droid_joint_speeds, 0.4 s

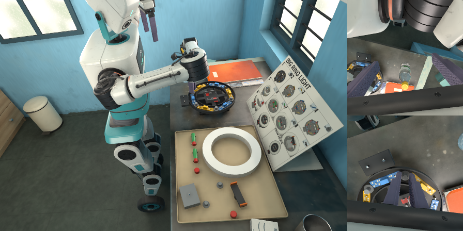R joints 102 2 -104 96 -80 76 -61, 367 60 79, 0 0 -100, 46 89 0, 19. L joints 133 58 -69 132 -30 111 -69, 184 223 342, 0 0 -100, -35 94 0, 128. Torso joints 404. Base. Camera 294 -822 789, -4 70 -71, 99 -6 -11

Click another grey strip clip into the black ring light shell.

[0.11, 0.15, 0.08, 0.11, 0.09, 0.09, 0.03, 0.85, 0.00, 0.00, 0.00, 0.00, 0.00, 0.00, 0.00, 0.00, 0.000, 0.000, 0.000, 0.000]
